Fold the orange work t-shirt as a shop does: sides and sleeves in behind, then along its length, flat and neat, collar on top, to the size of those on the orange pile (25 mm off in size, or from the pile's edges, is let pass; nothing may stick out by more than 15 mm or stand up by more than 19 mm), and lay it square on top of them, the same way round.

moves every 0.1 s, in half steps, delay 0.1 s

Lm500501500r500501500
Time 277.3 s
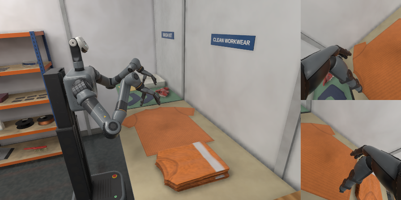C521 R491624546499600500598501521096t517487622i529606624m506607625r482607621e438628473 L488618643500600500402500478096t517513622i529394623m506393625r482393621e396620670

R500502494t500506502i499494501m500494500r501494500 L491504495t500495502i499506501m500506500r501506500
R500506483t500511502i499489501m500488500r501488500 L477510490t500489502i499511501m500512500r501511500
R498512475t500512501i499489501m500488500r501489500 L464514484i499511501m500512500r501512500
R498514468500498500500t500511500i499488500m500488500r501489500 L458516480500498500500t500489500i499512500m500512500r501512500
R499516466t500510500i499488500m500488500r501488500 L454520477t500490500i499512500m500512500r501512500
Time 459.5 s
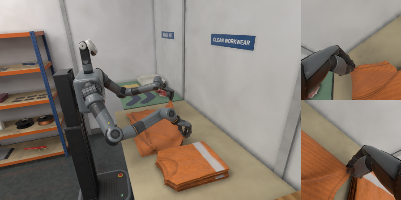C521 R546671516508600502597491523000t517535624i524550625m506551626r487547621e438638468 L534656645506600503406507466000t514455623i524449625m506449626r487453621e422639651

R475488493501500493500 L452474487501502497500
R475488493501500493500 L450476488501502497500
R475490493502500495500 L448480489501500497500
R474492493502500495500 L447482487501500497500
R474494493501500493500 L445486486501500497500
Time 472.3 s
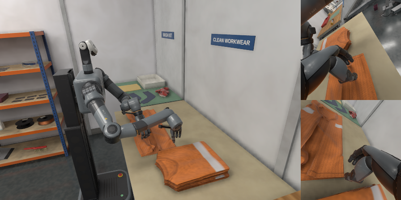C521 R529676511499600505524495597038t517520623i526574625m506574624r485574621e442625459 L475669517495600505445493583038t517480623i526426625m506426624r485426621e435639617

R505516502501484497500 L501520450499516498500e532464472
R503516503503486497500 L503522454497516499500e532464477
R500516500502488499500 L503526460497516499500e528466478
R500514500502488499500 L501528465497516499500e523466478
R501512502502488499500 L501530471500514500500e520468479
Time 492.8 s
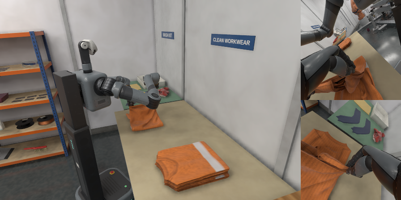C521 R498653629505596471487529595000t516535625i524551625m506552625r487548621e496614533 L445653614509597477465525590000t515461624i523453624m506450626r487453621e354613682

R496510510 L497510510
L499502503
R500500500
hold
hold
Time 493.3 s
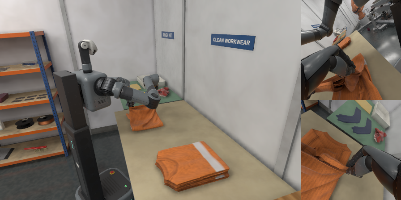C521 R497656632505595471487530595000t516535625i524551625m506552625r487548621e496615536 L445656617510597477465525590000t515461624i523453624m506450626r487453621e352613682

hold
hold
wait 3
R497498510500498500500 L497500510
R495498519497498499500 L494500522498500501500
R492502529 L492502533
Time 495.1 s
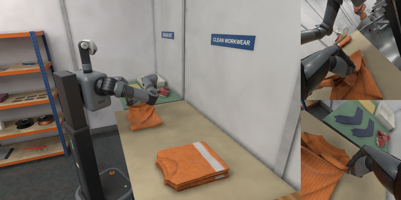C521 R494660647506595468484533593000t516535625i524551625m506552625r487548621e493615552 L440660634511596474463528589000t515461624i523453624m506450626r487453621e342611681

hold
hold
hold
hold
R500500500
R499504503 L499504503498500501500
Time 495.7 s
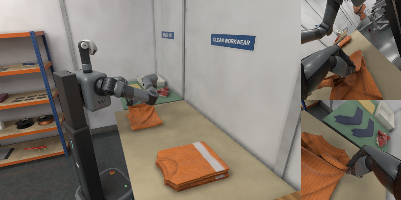C521 R494660647506595468484533593000t516535625i524551625m506552625r487548621e493615552 L440660634511596474464528589000t515461624i523453624m506450626r487453621e343611681

R498514512497500499500 L496512512
R497524519495500498500 L495522519497500499500
R494532524493498499500 L493532525495500498500
R493536525493498499500 L493538525492498497500
R494540522493500499500 L494540524492498497500
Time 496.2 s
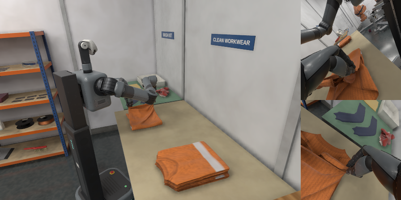C521 R493667652507593464484537591000t516535625i524551625m506552625r487548621e490616559 L439667639512595471464532588000t515461624i523454624m506450626r487453621e341614680

R495542519493500499500 L494542522495500498500
R496540517493498499500 L496542517495500498500e502512495
R497538514493498499500 L497538514495500498500e504512494
R498534512 L496532512
R499524507497500499500 L497524508497500499500
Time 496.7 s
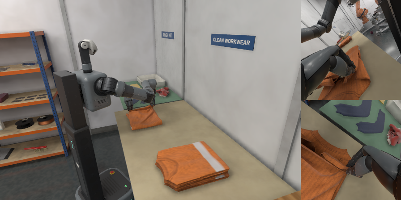C521 R492677655508590458483543589000t516535625i524551625m506552625r487548621e486617566 L438677643514593466464537586000t515461624i523454624m506450626r487453621e341618678

hold
L500502500
R499500498
hold
R499502503503500501500 L500502500503500501500
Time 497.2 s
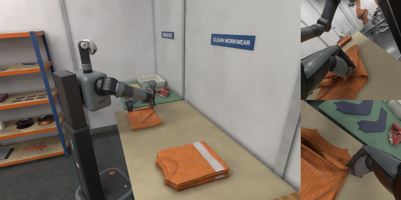C521 R492679656508590457484544588000t516535625i524551625m506552625r487548621e484617568 L438679644514593465464538586000t515461624i523454624m506450626r487453621e341620677

R499508507507500501500 L499508503505500502500
R497514510512500502500 L498512505510500504500
R496518512517500504500 L499516507513500506500
R496520512517500504500 L499518507512500504500
R497520508516500502500 L500516504512500504500
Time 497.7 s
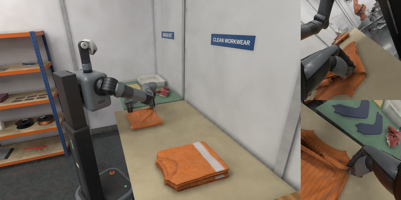C521 R491683659506594466483534592000t516535625i524551625m506552625r487548621e484620566 L437683645511596473463529588000t515461624i523454624m506450626r487453621e342619678

R498514505512498502500 L498512501510500503500
hold
R499502503502500499500 L498502501
L499500503
hold
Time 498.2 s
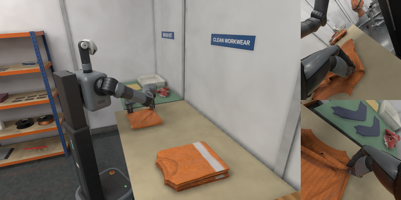C521 R490686660505596473482528594000t516535625i524551625m506552625r487548621e484623563 L437685646509597478463524590000t515461624i523454624m506450626r487453621e343619678

hold
R500500500507500501500t507544477 L500500500506498504500
R501500502514500503500t505535484i499483492m500493495r500504500 L499502503513498506500t506470485i499513493m500508494r500496500
R503502501515500505500t503512495i500503499m500505498r499514501 L500502504515498505500t503492496i500495500m500493499r499485501
R501502504517500504500t501493499i501514500m500513500r498517500 L499502509513498506500t502511500i502482501m500485500r498483500
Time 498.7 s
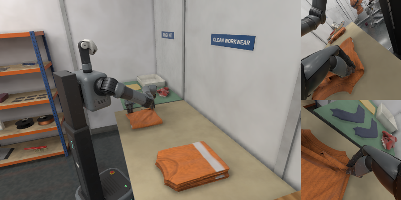C521 R491686661504598480482520596002t516536624i524554626m506555625r487553621e484624560 L437685647507599485461517591000t515460623i524451624m506447625r487447622e343617679

R499502509517500504500t501489499i502517500m500514499r499512500 L496502512513498506500t502515501i502480501m500486500r499489500
R498500512516500502500t501486500i501514499m500512500r499509499 L493504516514500507500t502517501i502482499m500486499r499492499
R497500514516500502500t500493500i501506499m500505500 L493502516514500507500t500508501i501493500m500494500
R499500513517500504500t500498500i500500499m500500501 L495500515513498506500t500502500i500499500m500498500
R499500513515500505500t500501500i500498500m500498500 L495500515513498506500t500499500m500501500
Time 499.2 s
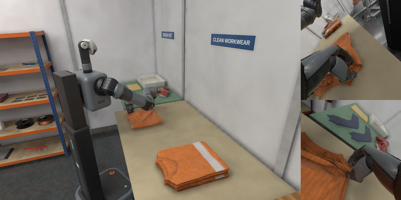C521 R490686664501600496482504598029t517524623i526570624m506569625r486568621e483628556 L435686651501600497459503591029t517476624i526430624m506431625r486432621e343614680

R498500512515500505500 L495500515513498506500r500499500
R499500513517500504500 L495500515513498506500i500501500
R499500513516500502500 L495500515513500506500
R498500512512500502500 L494498513510500504500
R498498512507500501500 L496496512
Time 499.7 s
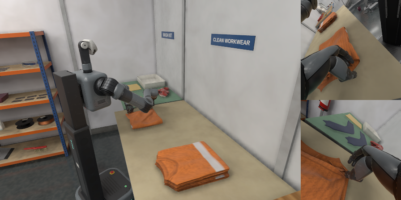C521 R490686668498600508482491598026t517525623i525568624m506568625r485569621e482630554 L434686656496600508459491591027t517475624i525432624m506432624r485432621e344613681

R498494512 L496494512503500501500
R499488513 L496490512
R499486513 L496488510e496484506
R498488512 L496488510
R498494505 L499492507
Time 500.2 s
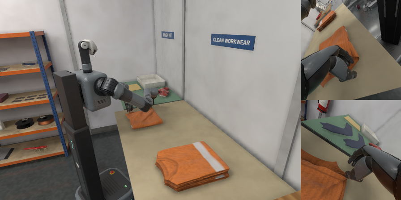C521 R489684672497599510482489598026t517525623i525568624m506568625r485569621e482630556 L433683659495599510459489590026t517475624i525432624m506432624r485432621e343610682

hold
R500498500 L500500500
hold
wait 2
R500498500t500494500i501506500m500506500r499506500 L500498500500488500500t500506500i501494500m500494500r499494500
R500494500497500499500t500493500i501507500m500507500r499507500 L500494500500476500500t500507500i501493500m500493500r499493500
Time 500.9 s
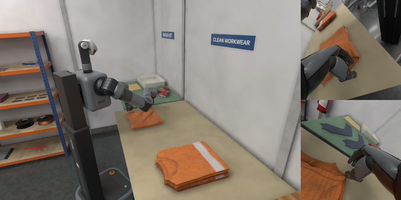C521 R489683672497599510482489598029t517524623i526570625m506569625r485570621e482629557 L433683659495599510455489589029t517476624i526431624m506430624r485430621e342609682

R499490498495502498500 L499492498500470500500
R499488498i500502500 L501492497499470498500
R499488498496500500500 L502492499499470498500
R500488500494500500500 L502492499500470500500
R500488500493502499500 L502492499500470500500
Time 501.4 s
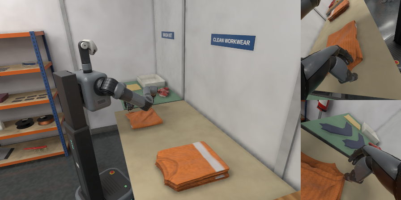C521 R489680672499600506482493598040t517519623i526575624m506575625r485575621e482628558 L433681659493599508434490575040t517482624i526425624m506425624r485425621e338608682

R499488498495502498500 L502492499500470500500
R499486496495500498500 L500490500500468500500
R500484496493500499500 L501488497499468498500
R500486496493502499500 L501490497499468498500
R499488498496502500500 L502490499500468500500
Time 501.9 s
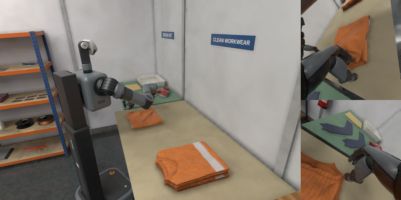C521 R489676671500600500484500599040t517519623i526575624m506575625r485575621e484625559 L433678659492600504413491549040t517482624i526425624m506425624r485425621e332607680

R500488496496500500500 L501490497500466500500
R500486496493500499500 L501488497500466500500
R500488494493502499500 L501488497502466499500
R500490494496502500500 L502488499502466499500
R501492491496500500500 L503488497500468500500
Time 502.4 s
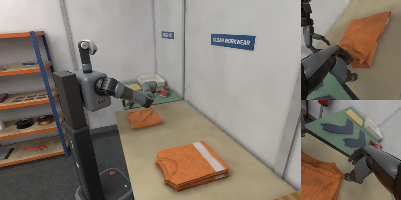C521 R489674669501600495485505599040t517519623i526575624m506575625r485575621e484624560 L434675658491600502403491522040t517482624i526425624m506425624r485425621e328608678

R501492491496500500500 L503488497500468500500
R501496493496500500500 L503488497500466500500
R500496496497500499500 L503488497500466500500
R500498496497502499500 L502488495500466500500
L503488497502466499500
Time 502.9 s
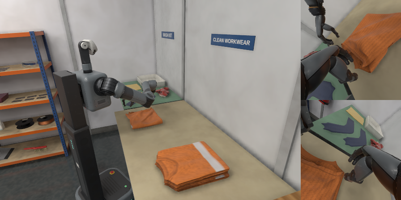C521 R490672667501600492485509599040t517519623i526575624m506575625r485575621e485623560 L434671657491600499401491487040t517482624i526425624m506425624r485425621e327615675

R500500500500500500500 L503488497502466499500
L502488495500466500500
L502490495500466500500e513520495
L504490494502466499500
L504488494502468499500
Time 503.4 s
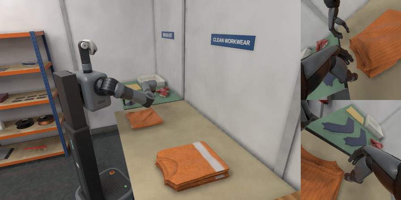C521 R490672667501600491485509599040t517519623i526575624m506575625r485575621e485623560 L435668656493600497411492456040t517482624i526425624m506425624r485425621e329621673

L503490492500470500500
L502494495500482500500
L499498498500494500500
hold
hold
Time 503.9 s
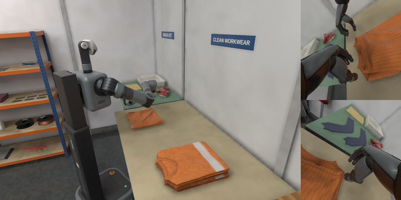C521 R490672667501600492485509599040t517519623i526575624m506575625r485575621e485623560 L436667655494600495418492443040t517482624i526425624m506425624r485425621e332625671

R499502498 L501504497501490502500t500502500i500497500m500498500r500498500
R499506498 L502508495501478502500
R500508500 L504508494499472503500i500498500m500498500r500498500
R498510501497498499500 L502510495499470503500
R498510501 L500512496500470500500
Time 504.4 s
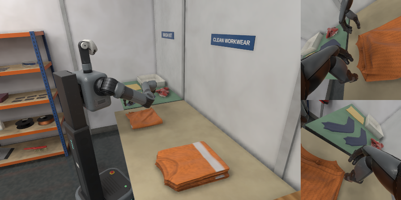C521 R489674667502600491485509598040t517519623i526575624m506575625r485575621e485623560 L436669654493600494431491428044t517483624i526423624m506423624r485422621e336631669

R498510501 L500514496500470500500
R499510498 L501516497499470503500
R499512498498500501500 L502516495499470503500
R500512500 L502516495500470500500
R498512501 L501518497500468500500e522520485
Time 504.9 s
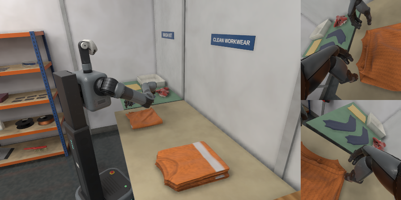C521 R489677667501599489485511598040t517519623i526575624m506575625r485575621e484624561 L436673653495599491454490412044t517483624i526423624m506422624r485422621e342638664

R498512501499500498500 L499518498498468501500
R498514501497498499500 L501518497498468501500
R497514499 L501518497498468501500
R499512498 L499518498499468503500
R500512500 L499516498501470502500
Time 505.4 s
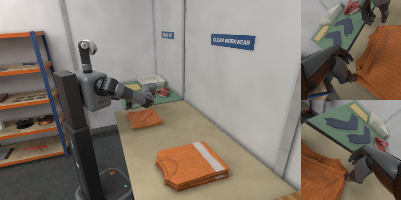C521 R489680667502599488484512598040t517519623i526575624m506575625r485575621e483624562 L436678653497599488481488403044t517483624i526423624m506422624r485422621e346643659

R500512500497500499500 L500516500500470500500
R499512498 L500516500500470500500
R498510501 L501516497497470499500e519504494
R498510501 L501514497497470499500e528460553
R500510500498500501500 L498512501500472500500e532440575
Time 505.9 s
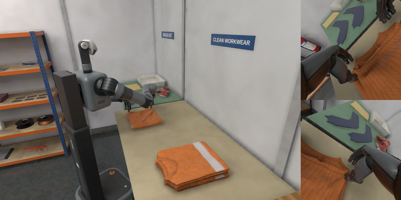C521 R489683667502599487484513598040t517519623i526575624m506575625r485575621e482625562 L437682652501599487509487401044t517483624i526423624m506422625r485422621e351647654

R500510500 L497510503499472503500e531446561
R498506501 L498508501498474501500e527460541
L498504501498484501500e515476522
hold
L500500500500500500500
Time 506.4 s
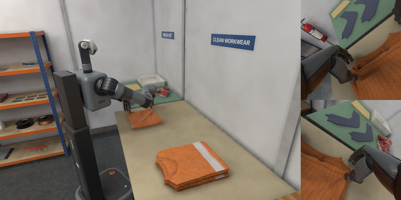C521 R488685667502599486484514598040t517519623i526575624m506575625r485575621e482625563 L436684652504599487530486406044t517483624i526423624m506422624r485422621e358635668

hold
R500502500
R502506499 L500504500
R500512500 L500508500
R500514500 L500510500
R500512500 L500510500
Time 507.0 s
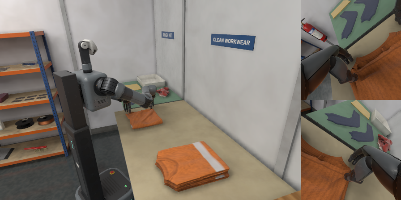C521 R489686667502599486484514598040t517519623i526575624m506575625r485575621e481626563 L437685652504599487530486405044t517483624i526423624m506422624r485422621e358635667

R500508500
hold
R499502498
hold
R500502500 L500502500
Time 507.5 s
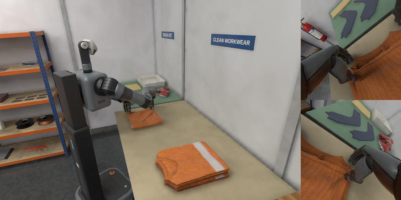C521 R489688667502599486484514598040t517519623i526575624m506575625r485575621e481626563 L437687652504599487530486405044t517483624i526423624m506422624r485422621e358636667

hold
hold
R498502501
L499502498
hold
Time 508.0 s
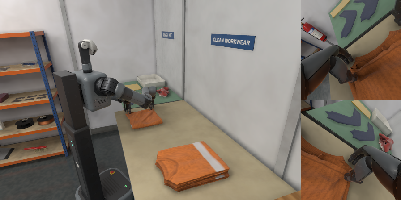C521 R488689667502599486484514598040t517519623i526575624m506575625r485575621e481626563 L437687652504599487530486405044t517483624i526423624m506422624r485422621e358636667

hold
R500502500
L500502500
hold
hold
hold
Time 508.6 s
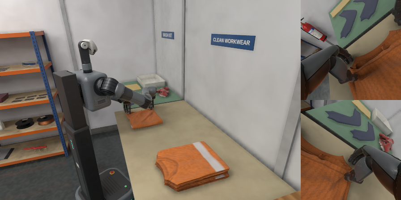C521 R488689667502599486484514598040t517518623i526575624m506575625r485575621e481626564 L437688652504599487530486405044t517483624i526423624m506422624r485422621e358636667

R500500500502498499500 L500500500503500501500
R501502497507498501500 L500502500507500501500
R501504497509500501500 L500504500507500501500
hold
Rt499500500
R500502500 L500502500
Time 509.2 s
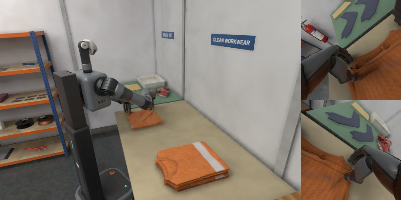C521 R489690667502600491483510598040t517518623i526575624m506575625r485575621e481628561 L437688652503600491530490405045t517484624i526423624m506422624r485422621e359636667

hold
Rt500500501
hold
R500502500
L498502501
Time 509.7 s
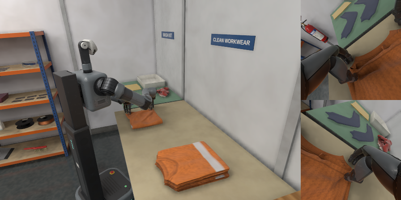C521 R489690667502600491483510598040t517518624i526575624m506575625r485575621e481628561 L437688652503600491530490405045t517484624i526423624m506422624r485422621e360636667

hold
L500502500
Rt500500499
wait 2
L500502500
Lt499501500
R500502500 L500500500
hold
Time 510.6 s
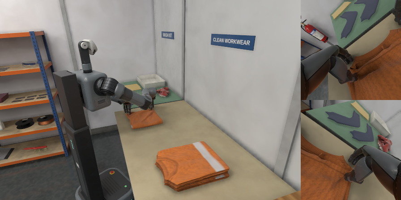C521 R489690667502600490483510598040t517518623i526575624m506575625r485575621e481628561 L436689652503600491530490405045t517484624i526423624m506422624r485422621e359636666

Rt501501500
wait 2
L500502500
R500502500501500502500 L500504500500498500500
hold
Rt500500501
Lt501500500
hold
Lt501499500
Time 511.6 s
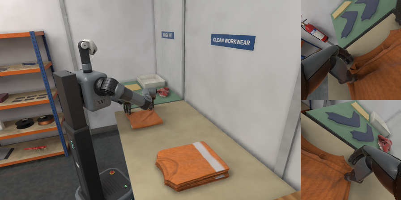C521 R488690667502600491483510598040t517518624i526575624m506575625r485575621e481628562 L436689652503600491530490405045t517484624i526423625m506422624r485422621e359636666

hold
hold
Li500500501
Rt500501499 L500500500
hold
L500502500
hold
hold
Li500500499
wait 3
Rt500504500i500496500m500495500r500495500 Lt500495500i500504500m500505500r500505500
R501502497 L501500497
R502500495498502501500t500504500i500496500m500495500r500495500 L502500495500502500500t500495500i500504500m500505500r500505500
R501500493t500504500i500496500m500495500r500495500 L502500495t500496500i500504500m500505500r500505500
